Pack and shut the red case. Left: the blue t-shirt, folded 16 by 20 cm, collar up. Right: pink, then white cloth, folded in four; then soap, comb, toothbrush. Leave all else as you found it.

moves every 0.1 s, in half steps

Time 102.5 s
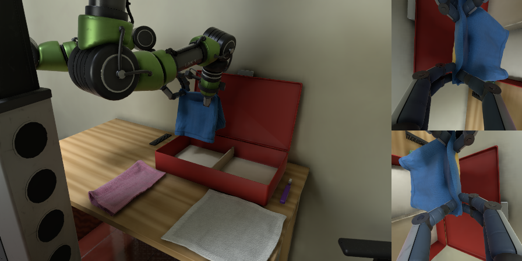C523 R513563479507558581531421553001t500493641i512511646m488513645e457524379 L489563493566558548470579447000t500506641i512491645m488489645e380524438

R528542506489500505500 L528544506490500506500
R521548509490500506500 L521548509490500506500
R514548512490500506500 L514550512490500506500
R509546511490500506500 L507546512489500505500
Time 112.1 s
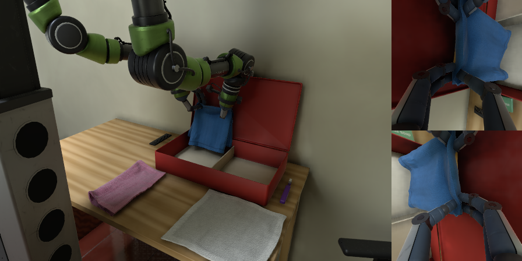C523 R529583500503567575535429561002t500493642i512511646m488512645e478525403 L504582514563566541465571438000t500506641i512491645m488489645e404513456

hold
R497498499
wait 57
R497500497 L497500497
R495502493 L493502494
R491506489 L491506489
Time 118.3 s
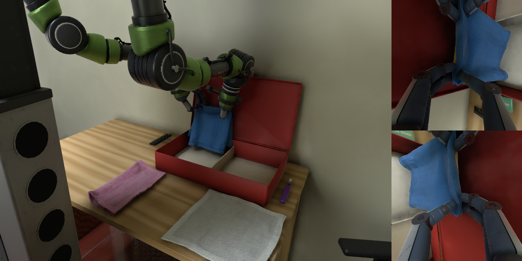C523 R528583500503567575535429562002t500493642i512511646m488512645e478525403 L504583514563566541465571438000t500506641i512491645m488489645e404514456

R489510483 L487510484
R486512476 L484514478
R484514472 L482514473
R481512471 L481514471
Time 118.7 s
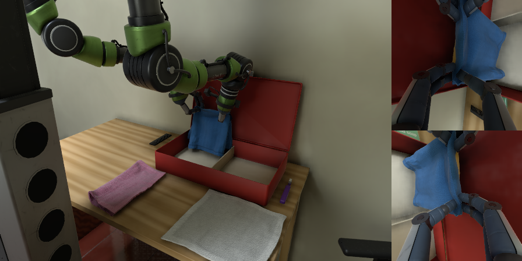C523 R527585497503567575535429561002t500493642i512511646m488512645e475525401 L502585511563566541465571438000t500506641i512491645m488489645e402515454

R481512469 L479512470
R481508469 L479508470
R480506467498500501500 L478506468498500501500
R480504467 L480504467
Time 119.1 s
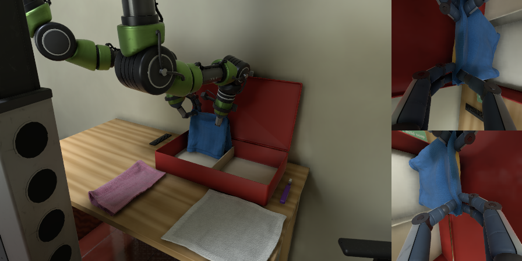C523 R524587492503567574535430562002t500493642i512511646m488512645e472526397 L499587506562567541465570438000t500506641i512491645m488489645e399517451

R480504467496500502500 L479504465496500502500
R479504465 L479504465
R480504467496500502500 L478504468496500502500
R479504465 L478504468
